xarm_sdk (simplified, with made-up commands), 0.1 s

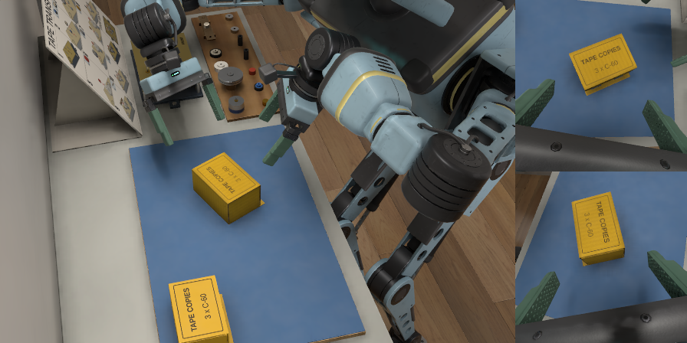R 489 -119 129, -4 64 -76, 100 7 0, 110. L 413 24 172, 43 -25 -87, -52 -86 -1, 110. Base. Camera 969 807 1046, -40 -58 -71, -83 56 0
right.set_servo_cartesian([488.9, -119.1, 128.8, 179.9, -40.2, 94.0])
right.set_gripper_position(850)
left.set_servo_cartesian([412.5, 23.7, 172.4, -179.0, -30.0, -31.6])
left.set_gripper_position(850)
base.move(0.0, 0.0, 0.0)

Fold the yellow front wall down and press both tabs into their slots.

right.set_servo_cartesian([489.5, -121.2, 131.6, 180.0, -40.2, 93.9])
left.set_servo_cartesian([411.8, 24.2, 175.0, -179.0, -30.0, -31.6])
base.move(-0.1, 0.1, 0.0)
